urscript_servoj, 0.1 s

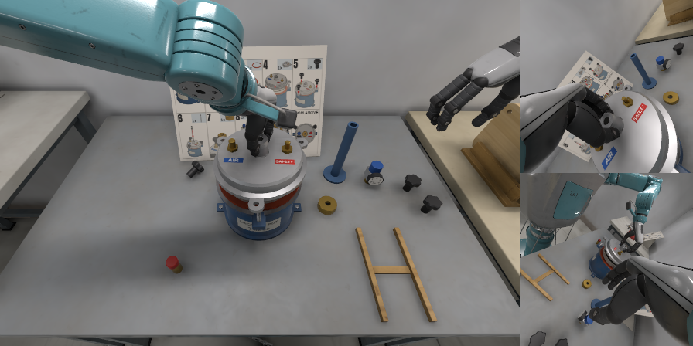R joints 113 61 -88 77 129 -94 -73, 501 -340 1033, 0 0 -100, -8 100 0, 52, tips 15 14 124, 22 80 125, 4 80 126. L joints 130 19 -112 112 73 -59 81, 499 0 986, 0 0 -100, -94 34 0, 21, tips 15 -26 124, 22 -64 126, 4 -62 125. Torso joints 233. Base. Head 0 50. Camera 177 0 1282, 64 0 -77, 0 -100 0
servoj([1.9653, 1.0680, -1.5383, 1.3426, 2.2517, -1.6323, -1.2769]) # right
rq_move(118) # right
set_thumb([0.015, 0.014, 0.124]) # right
set_index([0.022, 0.080, 0.125]) # right
set_middle([0.004, 0.080, 0.126]) # right
servoj([2.2746, 0.3273, -1.9480, 1.9540, 1.2819, -1.0245, 1.4215]) # left
rq_move(198) # left
set_thumb([0.015, -0.026, 0.124]) # left
set_index([0.022, -0.064, 0.126]) # left
set_middle([0.004, -0.062, 0.125]) # left
set_torso([0.233])
set_base([0.000, 0.000, 0.0000])
set_head([-0.0017, 0.8715])

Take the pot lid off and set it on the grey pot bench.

servoj([1.9656, 1.0682, -1.5385, 1.3452, 2.2513, -1.6310, -1.2751]) # right
rq_move(117) # right
set_index([0.021, 0.081, 0.125]) # right
servoj([2.3056, 0.3784, -1.9250, 1.9479, 1.3432, -1.0349, 1.3411]) # left
rq_move(237) # left
set_thumb([0.018, -0.056, 0.113]) # left
set_index([0.020, -0.042, 0.117]) # left
set_middle([0.004, -0.053, 0.121]) # left
set_head([-0.0017, 0.8737])
